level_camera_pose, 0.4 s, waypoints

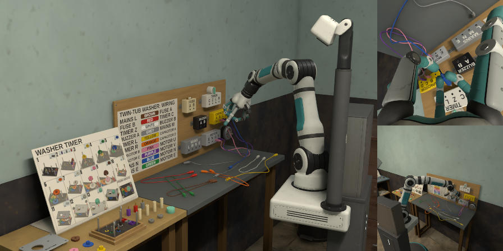R 215 493 2344, -46 83 33, -67 -56 48, 19, tips 0 -17 132, 111 -36 131, 11 14 133, -11 14 133, -110 -35 132. Base. Camera 721, 0 22 97, 100 0 0
R554623836454583533433444548019t500500500i500500500m500500500r500500500l500500500 B500500500

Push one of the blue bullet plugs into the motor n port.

R539645842454583533433444548017i503499496m478496487r522497488l496499496
